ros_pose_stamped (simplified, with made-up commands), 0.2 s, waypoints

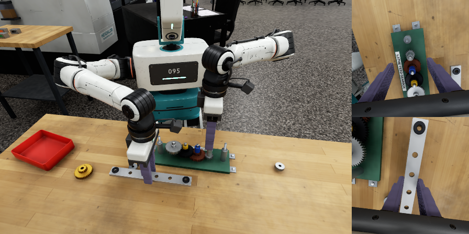R 538 -123 53, 0 0 -100, 96 -29 0, 29. L 463 77 116, 0 1 -100, 96 -29 0, 76. Base. Camera 923 -80 568, -79 8 -61, 12 99 -2
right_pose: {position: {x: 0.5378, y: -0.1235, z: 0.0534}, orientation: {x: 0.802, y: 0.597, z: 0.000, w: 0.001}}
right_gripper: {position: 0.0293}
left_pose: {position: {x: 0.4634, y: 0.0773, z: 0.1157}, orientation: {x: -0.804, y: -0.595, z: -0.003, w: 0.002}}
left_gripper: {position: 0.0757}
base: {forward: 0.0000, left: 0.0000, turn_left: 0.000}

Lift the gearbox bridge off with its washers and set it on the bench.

right_pose: {position: {x: 0.5588, y: -0.1561, z: 0.0264}, orientation: {x: 0.802, y: 0.597, z: -0.001, w: -0.002}}
right_gripper: {position: 0.0194}
left_pose: {position: {x: 0.4378, y: -0.0057, z: 0.1163}, orientation: {x: -0.804, y: -0.595, z: -0.001, w: 0.000}}
